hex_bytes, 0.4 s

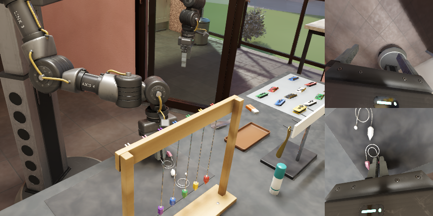R 15 587 739, 10 98 -18, -88 0 -48, 6. L 138 529 1418, 0 100 0, -26 0 -97, 110. Base. Camera 609, 2 49 87, 100 -4 0

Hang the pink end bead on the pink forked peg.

89B71242586E9E67CBFF3800800800800800800000800800800
